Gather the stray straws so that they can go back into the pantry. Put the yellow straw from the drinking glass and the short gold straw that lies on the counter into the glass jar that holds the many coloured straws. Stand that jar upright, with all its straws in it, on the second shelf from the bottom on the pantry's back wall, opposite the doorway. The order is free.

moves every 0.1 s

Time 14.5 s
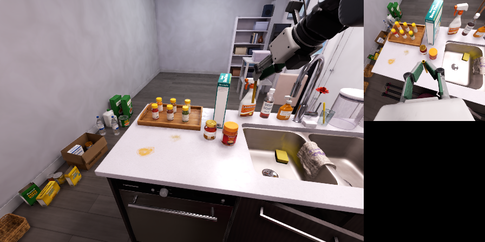C531 R563529373485572568598501521008e537499208 E488532

B497492494
B495486489
B493481484
B491475480
B489469476
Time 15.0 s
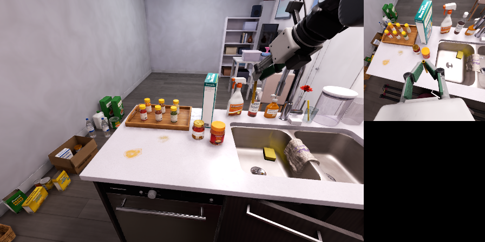C531 R563529373485572568598501521008e536499208 E488532

B487464472
B487458468
B487453465
B486448461
B486443458
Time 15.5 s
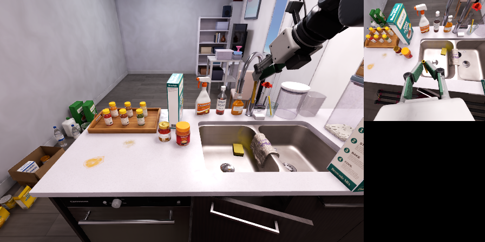C531 R563529373485572568598501521008e535499208 E488532

B488439456
B489435454
B490432452
B493429450
B496427449
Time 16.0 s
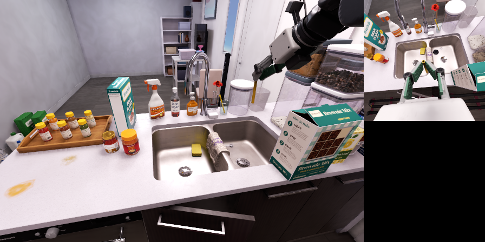C531 R563529373485572568598501521008e534499207 E488532

B498426449
B500425449
B503426448
B507427449
B509429450
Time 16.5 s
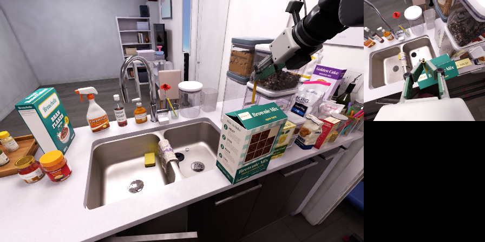C531 R563529373485572568598501521008e535499206 E488532

B511432452
B513435453
B515439455
B516444458
B516449461
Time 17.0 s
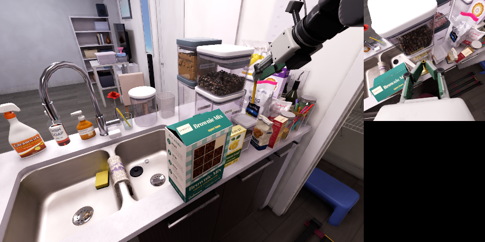C531 R563529373485572568598501521008e537499208 E488532

B516454464
B516459468
B515464472
B513469475
B511475479
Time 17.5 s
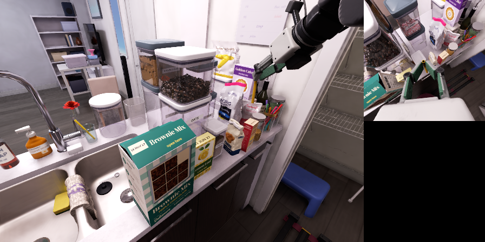C531 R563529373485572568598501521008e536499207 E488532

B509481484
B507487489
B505492493
hold
hold
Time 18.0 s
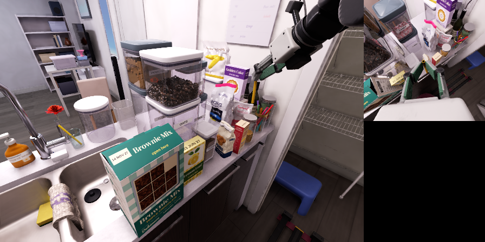C531 R563529373485572568598501521008e537499208 E488532

hold
hold
hold
hold
R501500502
R504500513500499500500
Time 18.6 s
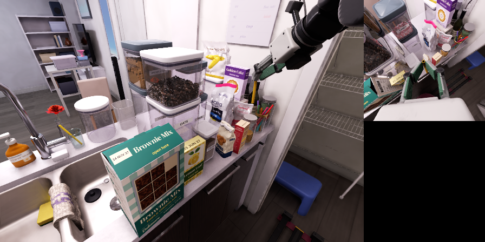C531 R563529373485572568598501521008e538499208 E488532

R508500528500497500500
R515502548500494500500
R522505562501492500500
R530510571501490500500
R536515573501488501500
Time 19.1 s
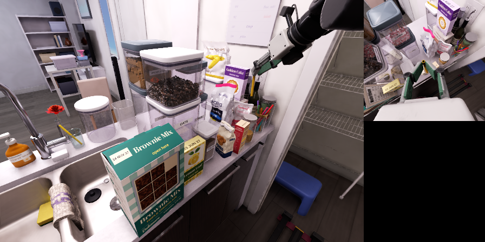C531 R569530391480572567596500528008e542492227 E488532

R542520571501487501500
R547525568502485501500
R550530563502485500500
R553533560502484500500
R554534558502484500500
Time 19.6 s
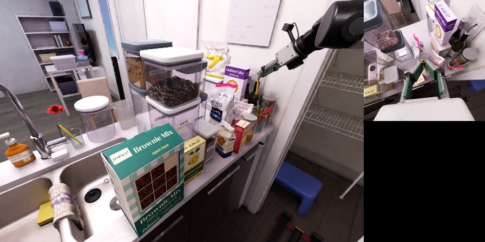C531 R589541420465570562587501549008e554489262 E488532

R554534557501485500500
R553534556501487500500
R552534555501489500500
R549534553501492500500
R547531550501495500500
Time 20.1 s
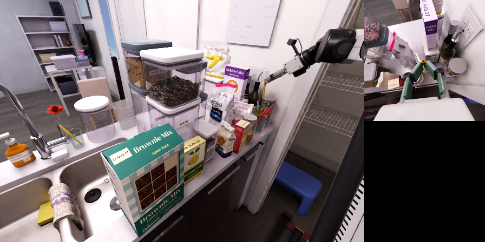C531 R610554441454569556578500563008e573499293 E488532

R538526542
R529520532
R518512520
R510507511500500500500
hold
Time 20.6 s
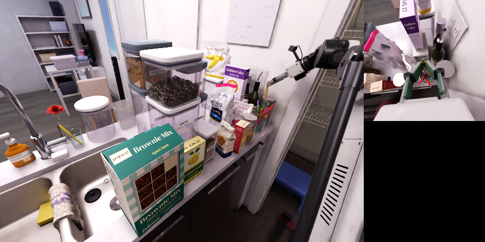C531 R619561452453569555577500564008e582508308 E488532

hold
hold
hold
R501510500
R502520499501500500500
R504529498
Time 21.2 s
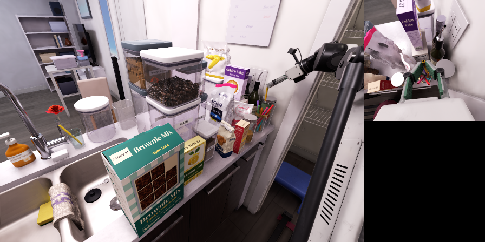C531 R620565452453569556577500564008e583509308 E488532

R504533497
R504534496
R503534497
R503531497
R502527497
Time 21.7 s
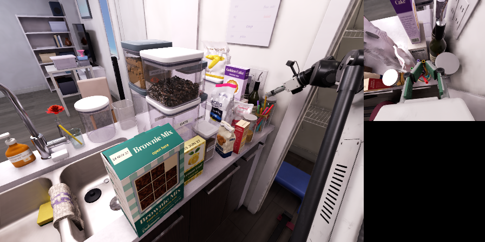C531 R621578451453568556577500564008e585510309 E488532

R502524497
R501521497
R502520498
R502519498
R502519498
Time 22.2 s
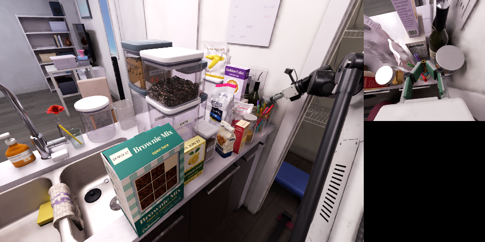C531 R622586450453568556577500564008e586511311 E488532

R502518498
R501513498
hold
hold
hold
hold
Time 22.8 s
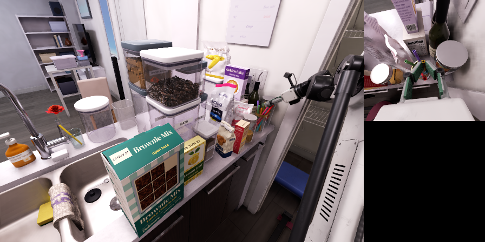C531 R622590449453568556577500564008e586512311 E488532

R500500500500500500508
hold
hold
hold
hold
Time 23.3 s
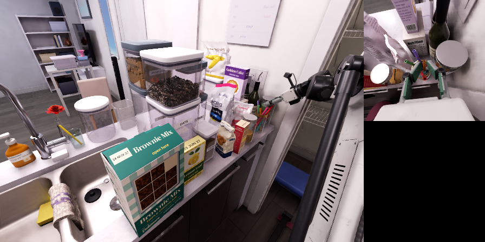C531 R622590449453568556577500564016e586512311 E488532

hold
R500496501
R499488501
R500480500
R503473496
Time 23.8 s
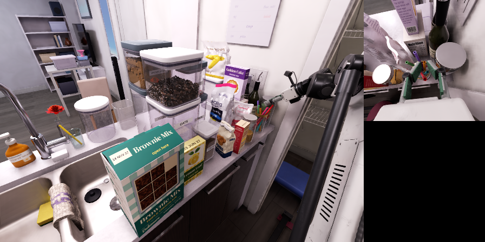C531 R622587450453569556577500564016e586511311 E488532

R507474492
R509480489
R508488490
R506494493
hold
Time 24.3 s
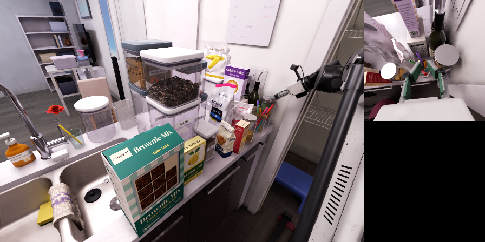C531 R625580446453569556577500564016e586509308 E488532

R502499498
hold
hold
R500500500
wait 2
R489492491500503500504
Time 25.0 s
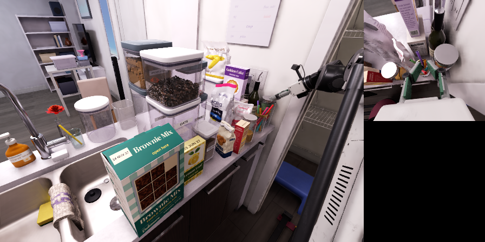C531 R625580446453568556577500564016e586509307 E488532

R478484481499507500500
R462472468499512499500
R452465459498516499500
R445460452498519499500
R440457447497521499500
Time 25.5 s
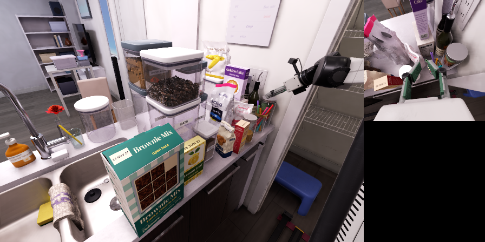C531 R612569434463570561586500551020e571497289 E488532

R437455444497522499500
R435453443497523499500
R433453441498522499500
R433454440498520499500
R431459438498516499500
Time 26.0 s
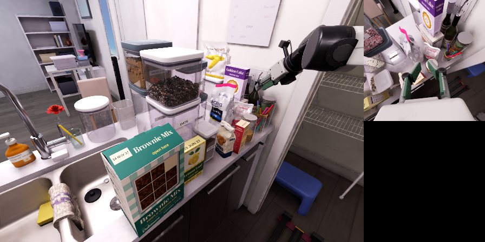C531 R586551412484573567597500523020e550489252 E488532

R430464437498512500500
R428472435499505500500
R427479433499498500500
R426487431500491500500
R426493430500486501500
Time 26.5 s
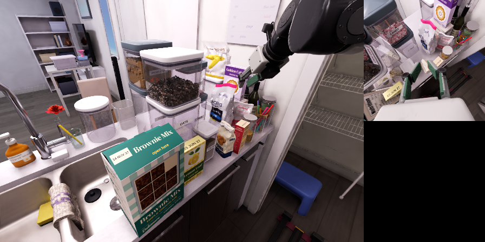C531 R557540386490574566599499516020e545495218 E488532

R425497429500483501500
R424499429499481501500
R422500431499480501500
R420501433499479501500
R417501441499479501500
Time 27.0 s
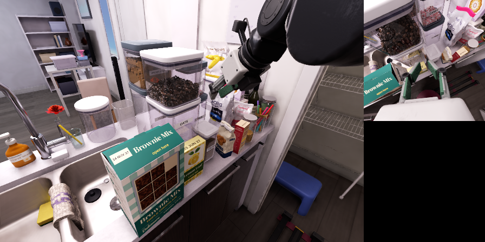C531 R527539359475574562592499539020e557506194 E488532

R413501450499478501500
R408500463499478501500
R402500474499478501500
R398500485500478501500
R395500494500478501500
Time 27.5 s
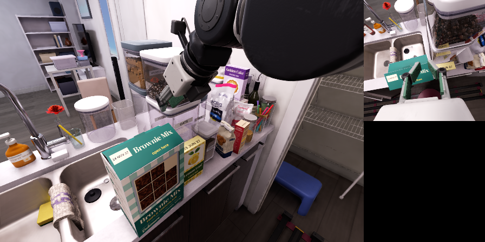C531 R491539344459574553578499563020e581507201 E488532

R394503503500478500500
R395507511500478499500
R398514521500479498500
R402520530501480497500
R407527540502481496500
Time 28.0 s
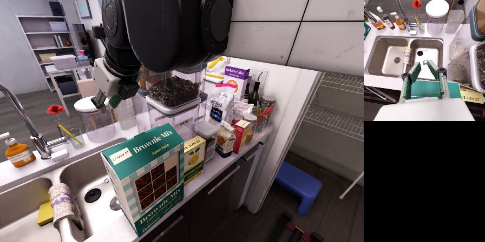C531 R452542348448575540558497582020e572493230 E488532

R413533549503481495500
R418537555504482495500
R421540558504483494500
R423541560505483494500
R423542561505484494500
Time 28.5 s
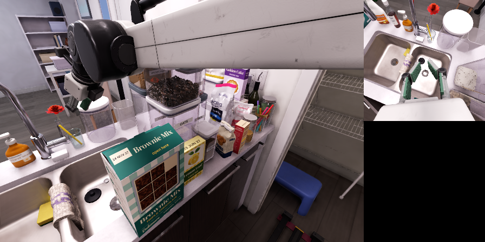C531 R419555368445578531537489592020e544489260 E488532

R424542561505484494500
R425542560505484493500
R427544558504485494500
R430546555504487495500
R436548549503490496500
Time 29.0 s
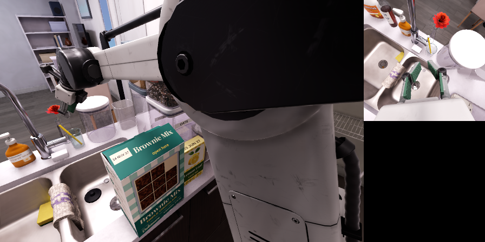C531 R390571391446581524516481597020e514500288 E488532

R442549543502493497500
R451545534502495498500
R462539526
R475528517
R486517510
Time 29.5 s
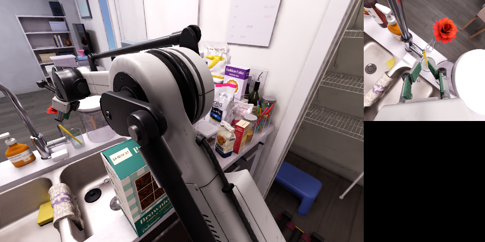C531 R372587404447582523508478597020e497516304 E488532

R493509505
hold
hold
hold
hold
R495506502
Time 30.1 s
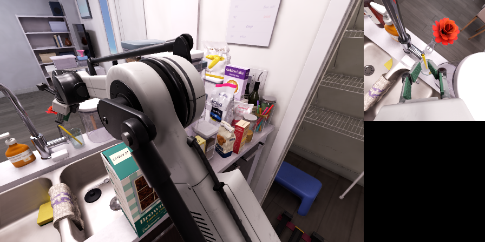C531 R370589405447582523508478597020e495518305 E488532

R490512503499500500500
R487517505
R486519505
R488517504
R490515503
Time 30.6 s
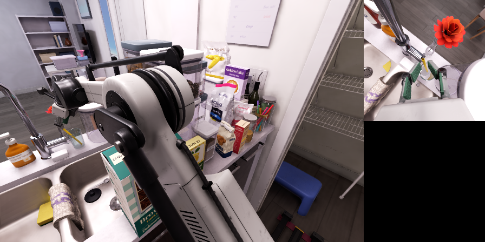C531 R365595407447582522508479597020e491523308 E488532

R493510502
hold
hold
hold
hold
R500500500500500501488
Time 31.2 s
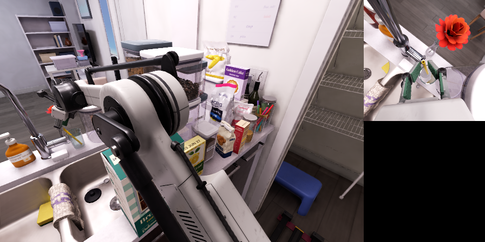C531 R364598407447582522508479597020e490525309 E488532

hold
hold
hold
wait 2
R500500500500500500497
hold
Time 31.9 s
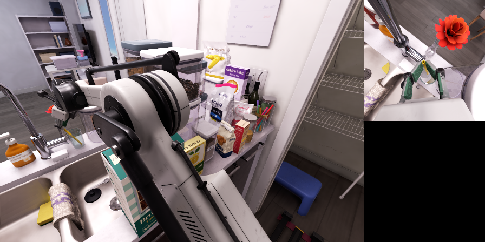C531 R364598407446582522508479597009e490524309 E488532

R501494500
R502483498501501501500
R505468496503501503500
R508456493505500506500
R511447490508500508500
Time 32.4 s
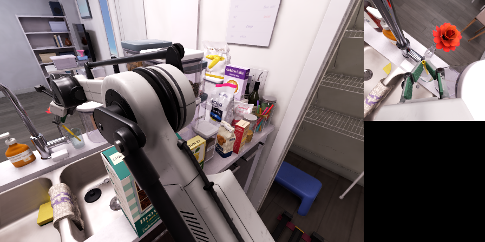C531 R365590406445580524509477597008e493520306 E488532

R514441488510500511500
R514443487510500511500
R513451488509500510500
R509465492507500508500
R505480495
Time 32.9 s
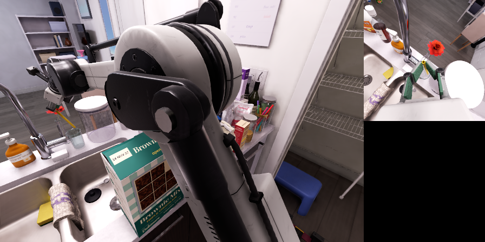C531 R370570402435568533513467593008e504508296 E488532

hold
R501497499
R500499500
hold
hold
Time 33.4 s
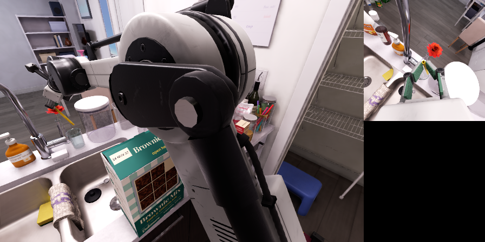C531 R370567401433566535514465593008e505507295 E488532

R508488495496503501500
R517475488492507503500
R530456479486512505500
R540444472483515507500
R549438465481517507500
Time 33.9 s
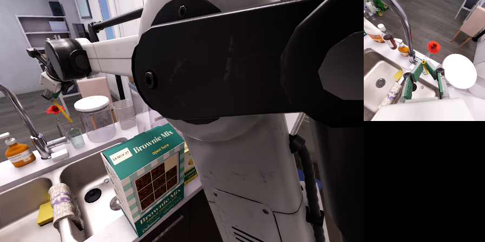C531 R380554395434567533527480594008e512501289 E488532

R557437460482517507500
R563442455485515506500
R568448452489513505500
R571456449493511504500
R574463447496509503500
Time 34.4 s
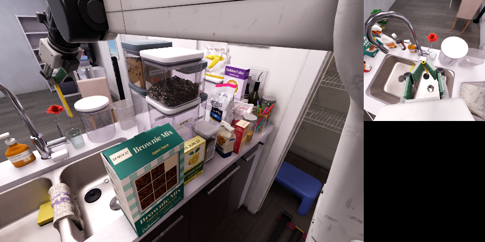C531 R405532377435568534546499589008e535491269 E488532

R575468446498508502500
R577471446500507501500
R578473446500507501500
R579474448500507500500
R583477453500508500500
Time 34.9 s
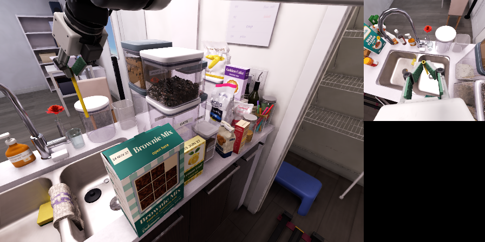C531 R436520355438567540555501584008e561490242 E488532

R586480459501510500500
R591485467501512500500
R594489475500514500500
R596493484500516500500
R598497491500518500500
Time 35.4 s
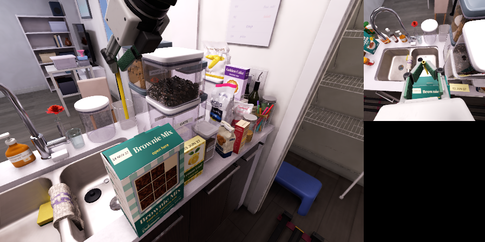C531 R472515344445567550568501573008e580500215 E488532

R599501499500520499500
R599504506500520499500
R596509516500520499500
R593512525500520499500
R588517537500520498500
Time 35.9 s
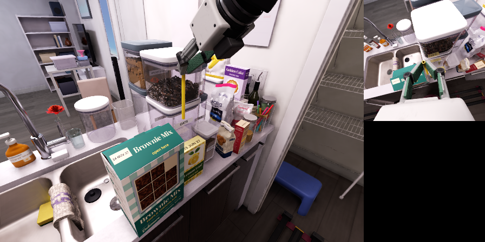C531 R510517348460566563585502553008e570509192 E488532

R584521548500520498500
R580525557500520498500
R576528563500519499500
R574529566500519499500
R573529567500519499500
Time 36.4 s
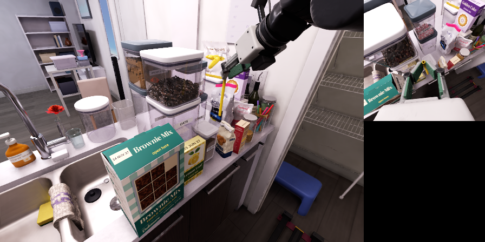C531 R540527370477567571596502530008e548504198 E488532

R573529567500517499500
R573529567500515499500
R572527568500511499500
R572525568500506499500
R571523569500499500500
